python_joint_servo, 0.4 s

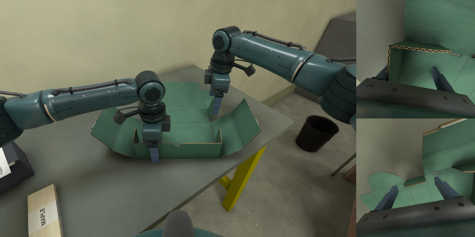R joints 90 17 -87 56 88 -90 -48, 602 -125 75, 3 2 -100, -100 6 -3, 95. L joints 80 25 -86 96 82 -91 -19, 449 67 15, -1 0 -100, 100 1 -1, 85. Torso joints 357. Base. Head 0 42. Camera 109 0 432, 75 0 -66, 0 -100 0
right.servo_j([1.563, 0.300, -1.518, 0.973, 1.538, -1.573, -0.839])
right.gripper.move(0.095)
left.servo_j([1.395, 0.438, -1.505, 1.670, 1.425, -1.585, -0.334])
left.gripper.move(0.085)
torso.move(0.357)
base.move(0.000, 0.000, 0.000)
head.move(0.001, 0.731)

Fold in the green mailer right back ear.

right.servo_j([1.526, 0.268, -1.533, 0.920, 1.520, -1.566, -0.921])
left.servo_j([1.367, 0.421, -1.517, 1.610, 1.454, -1.583, -0.386])
left.gripper.move(0.086)
torso.move(0.356)
